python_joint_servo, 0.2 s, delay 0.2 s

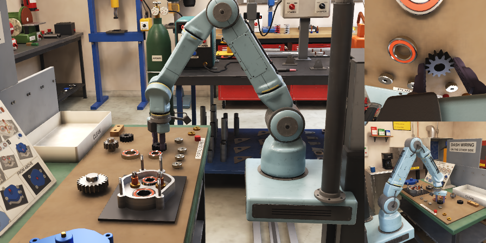R joints -3 24 -2 123 -8 38 -44, 469 9 32, 1 0 -100, 55 -83 0, 50. Torso joints 468. Base. Camera 208 1418 563, 13 -95 -30, -99 -12 -3
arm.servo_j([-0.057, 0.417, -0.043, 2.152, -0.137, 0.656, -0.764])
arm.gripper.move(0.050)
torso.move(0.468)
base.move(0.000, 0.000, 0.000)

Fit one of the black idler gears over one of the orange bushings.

arm.servo_j([-0.096, 0.342, -0.043, 2.107, -0.187, 0.797, -0.756])
arm.gripper.move(0.041)
